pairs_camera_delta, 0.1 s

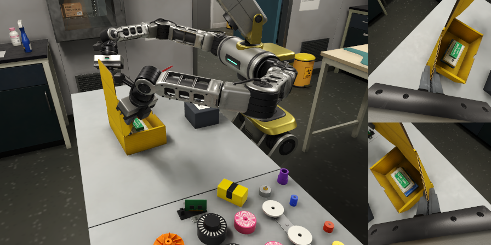R -308 -150 1169, -1 100 -9, -100 0 7, 2. L -175 -8 922, -39 50 77, 70 -39 60, 2. Base. Camera 623, -2 -86 -51

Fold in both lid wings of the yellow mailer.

R: position x=+8 y=+1 z=-2 rotation rx=+0.4 ry=+7.1 rz=+3.7 grip=-2 | L: position x=+6 y=-4 z=+5 rotation rx=+0.0 ry=-7.5 rz=-5.0 grip=-2 | base forward=+0 left=+0 turn_left=+0.0
